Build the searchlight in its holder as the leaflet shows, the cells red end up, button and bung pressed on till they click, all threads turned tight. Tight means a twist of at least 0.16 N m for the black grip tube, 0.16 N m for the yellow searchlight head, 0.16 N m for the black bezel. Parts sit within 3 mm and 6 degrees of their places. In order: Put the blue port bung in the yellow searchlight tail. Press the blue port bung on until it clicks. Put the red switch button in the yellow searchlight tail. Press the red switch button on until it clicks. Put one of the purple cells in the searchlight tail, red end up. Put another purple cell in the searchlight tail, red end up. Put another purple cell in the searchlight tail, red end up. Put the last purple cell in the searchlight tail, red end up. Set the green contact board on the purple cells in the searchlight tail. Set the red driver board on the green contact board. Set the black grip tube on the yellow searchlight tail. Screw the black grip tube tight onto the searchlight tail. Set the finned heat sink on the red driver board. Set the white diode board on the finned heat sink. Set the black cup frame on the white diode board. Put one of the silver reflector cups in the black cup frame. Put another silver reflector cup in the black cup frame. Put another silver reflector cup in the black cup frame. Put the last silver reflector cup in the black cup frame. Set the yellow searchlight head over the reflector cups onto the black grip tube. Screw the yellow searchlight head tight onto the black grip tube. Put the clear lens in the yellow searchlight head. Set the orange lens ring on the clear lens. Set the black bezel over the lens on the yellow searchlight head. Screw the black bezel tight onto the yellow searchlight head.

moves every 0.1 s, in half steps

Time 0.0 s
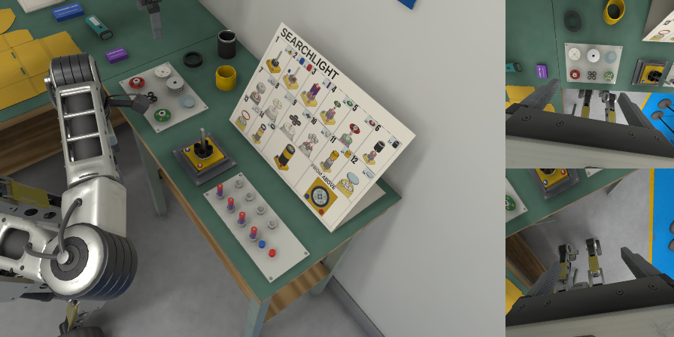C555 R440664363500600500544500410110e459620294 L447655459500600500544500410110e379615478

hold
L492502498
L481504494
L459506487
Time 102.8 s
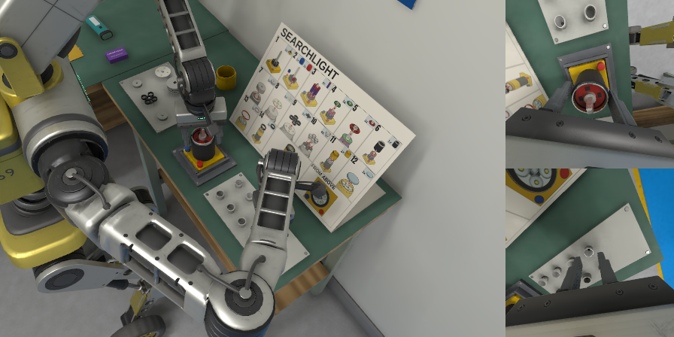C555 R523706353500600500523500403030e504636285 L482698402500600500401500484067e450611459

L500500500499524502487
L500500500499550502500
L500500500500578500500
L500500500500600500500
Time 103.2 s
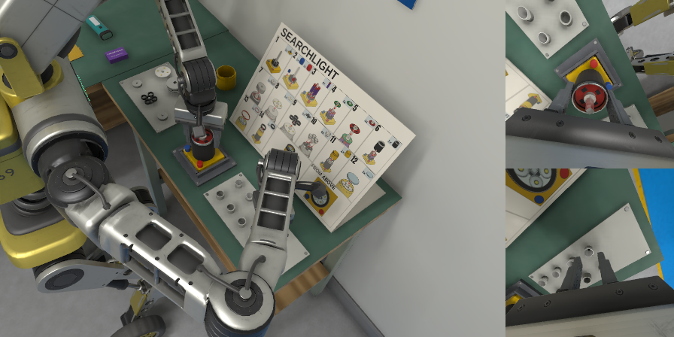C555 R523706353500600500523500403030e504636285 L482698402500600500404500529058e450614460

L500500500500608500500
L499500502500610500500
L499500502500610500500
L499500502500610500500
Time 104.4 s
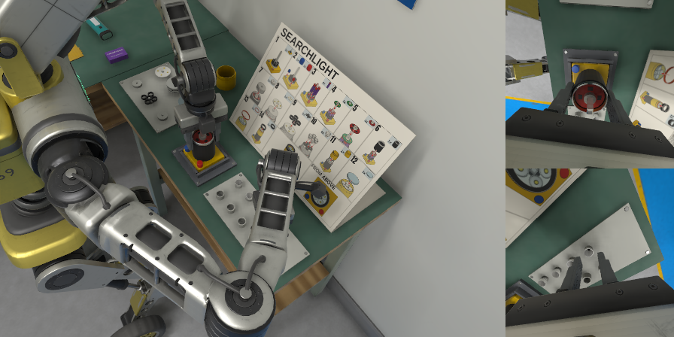C555 R523706353500600500523500403030e504636285 L482698402500600500594500534058e451624464

L500500504500612500500
L501500503502610501500e501502498
L501500503502610501500
L501500503502610501500
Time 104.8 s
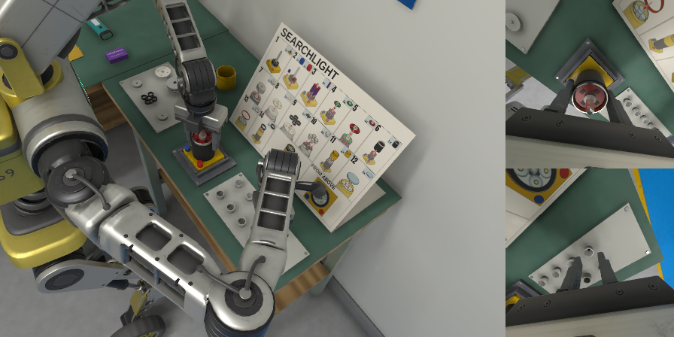C555 R523706353500600500523500403030e504637285 L482698402500600500588500453058e451626465

L501500503500610500500
L501500503501610498500
L501500503501610498500
L501500503500610500500
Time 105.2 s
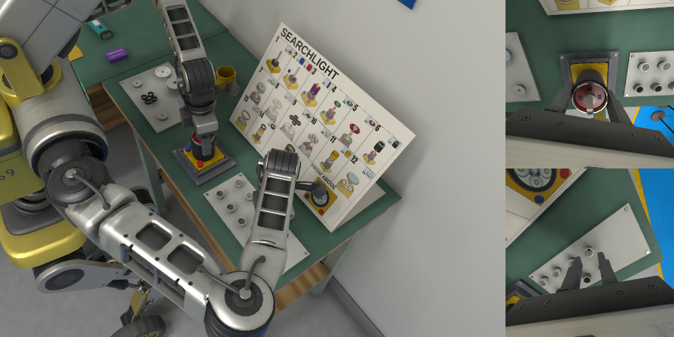C555 R523706353500600500523500403030e504637285 L481698402500600500525500403058e451628466

L501500503500610500500e500500500
L501500503501612498500
L502500501501612498500
L502500501501608498500
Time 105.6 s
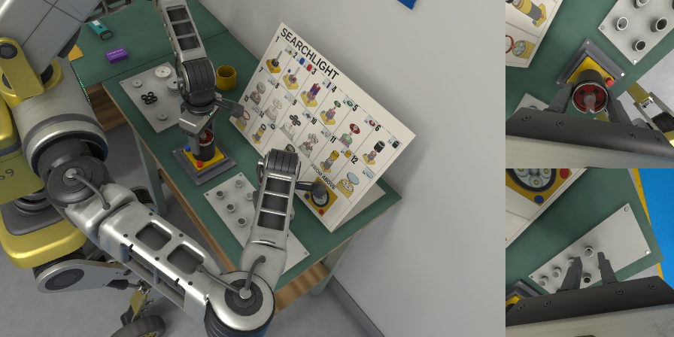C555 R523706353500600500523500403030e504636285 L482698402500600499446499416059e451629466

L501500503503590499500
L501500503502564501510
L501500503500520500508
L501500503500476500500
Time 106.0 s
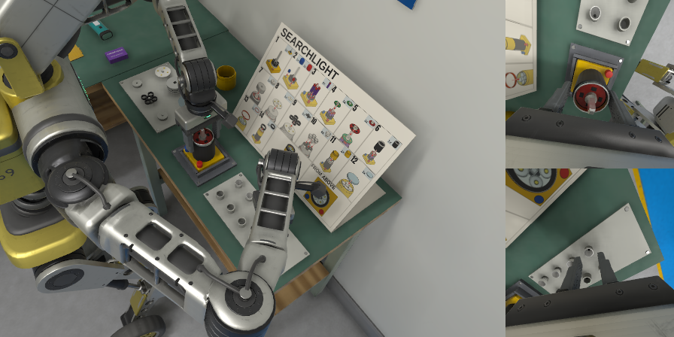C555 R523706353500600500523500403030e504636285 L482698402500600500422500438067e451630466

L500500500500440500500
L501500498500418500500
L499500497500408500500e500486496
L498500499500406500500
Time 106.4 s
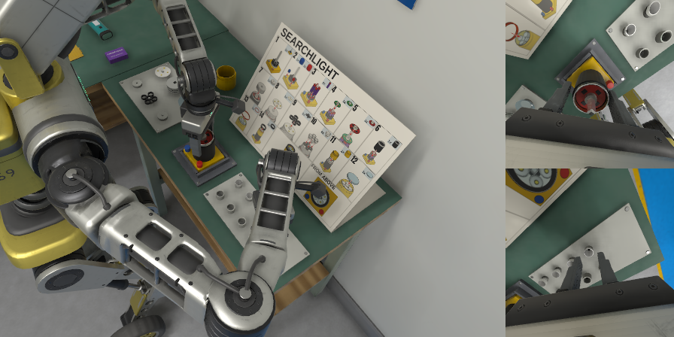C555 R523706353500600500523500403030e504637285 L482698402500600500476500403067e451629466

L500500500500408500500
L500500500500410500500
L500500500500426500500
L500500500500450500487
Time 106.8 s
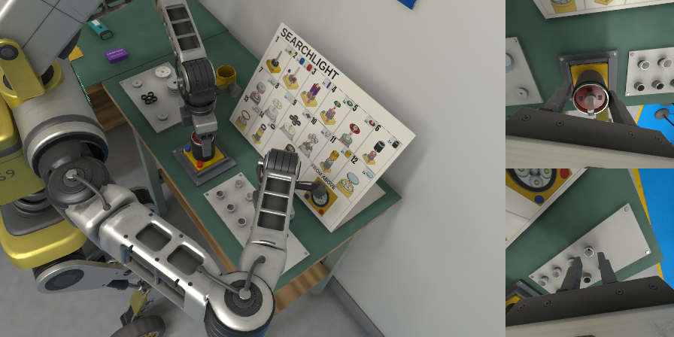C555 R523706353500600500523500403030e504637285 L482698402500600500534500406067e451627465

L500500500500484500500
L500500500500514500500
L499500502500526500500
L499500502500526500500
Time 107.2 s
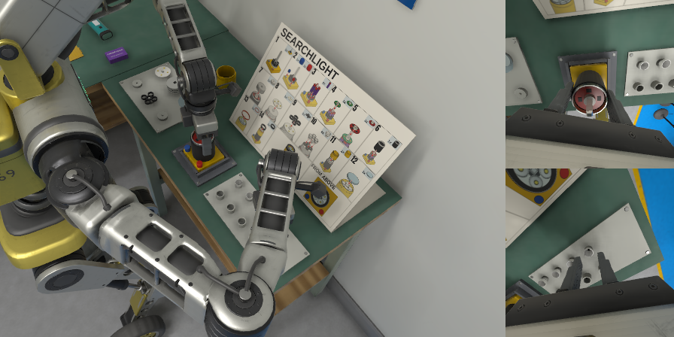C555 R523706353500600500523500403030e504637285 L482698402501600499531499405058e451628466

L497500501502522501500
L497500501502516501500
L498500503502512501500
hold
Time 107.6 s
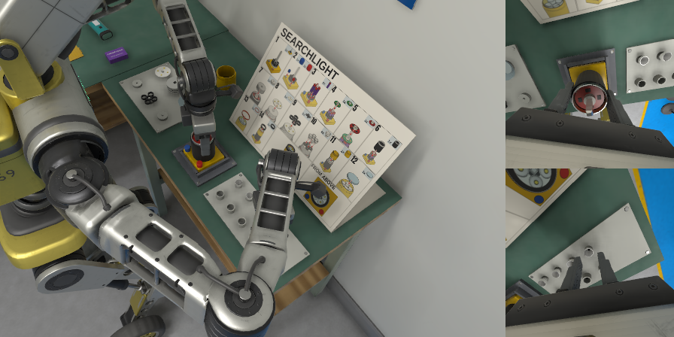C555 R523706353500600500523500403030e504637285 L482698402500600500522500402058e451628465

hold
L500500500500500500500
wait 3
L500500500500500500510
hold
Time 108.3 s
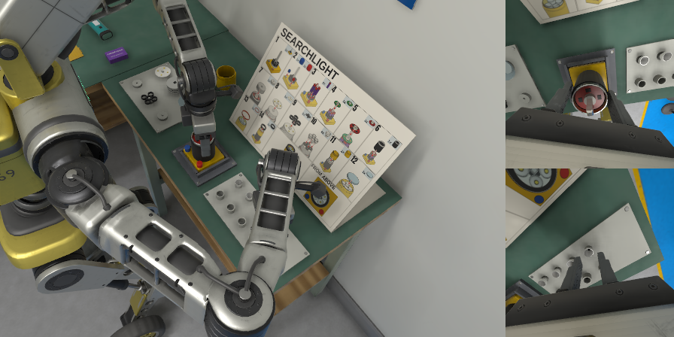C555 R523706353500600500523500403030e504637285 L482698402500600500522500402067e451628465

hold
L499490502500504500500
L499476502500506500500
L501452503
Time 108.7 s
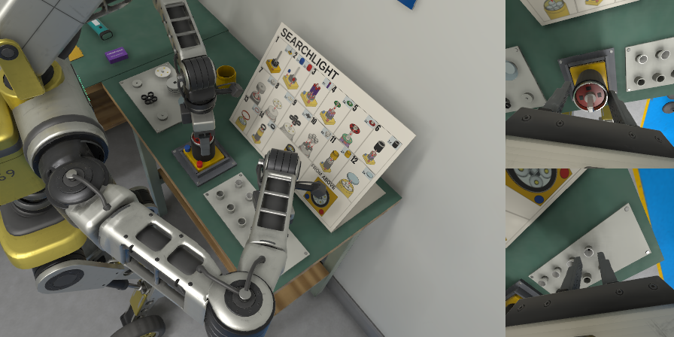C555 R523706353500600500523500403030e504637285 L482695402500600500520500402067e450627466

L503430504
L518436521500492500500
L537458544500482500493
L536490566499472502500
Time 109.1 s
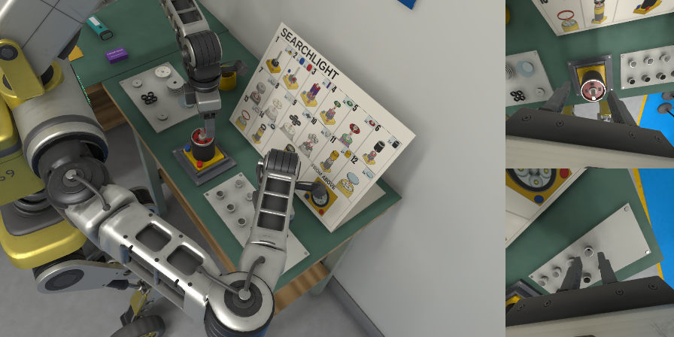C555 R523706353500600500523500403030e504637285 L486683407501600500526500403062e448621468

L518518579500466500500
L487530580500464500500
L462530577500466500500e446506557
L450528577502466501500
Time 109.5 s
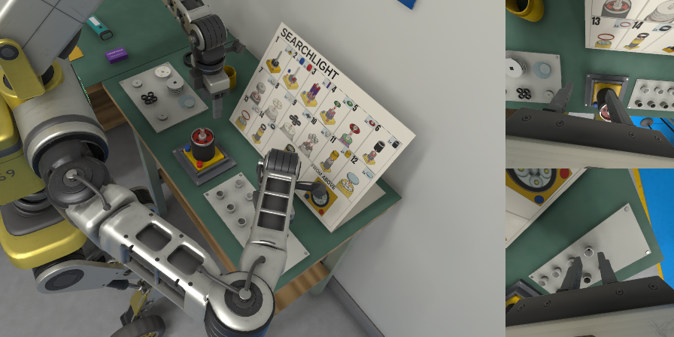C555 R523706353500600500523500403030e504637285 L484688424500600499550499413060e438623479

L448526576502464501500
L447526576500464500500
L447526574500466500500
L447528574500466500500
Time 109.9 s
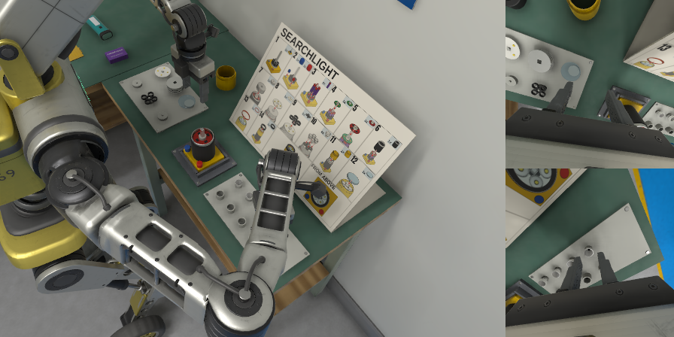C555 R523706353500600500523500403030e504637285 L473694441500600500571499430060e422626491

L447526574500464500500e419510535
L449524570502466501500
L454522566502470501500
L460522556499474502500
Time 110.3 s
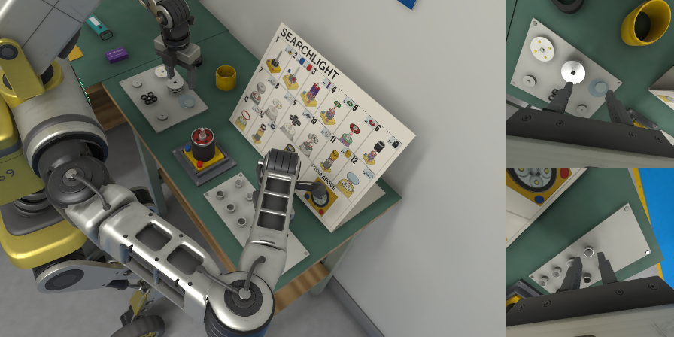C555 R523706353500600501523500403030e504637285 L462699456500600500587500450060e405629498

L468518544500480500500
L481514526502488501500
L490514513502494501500
hold
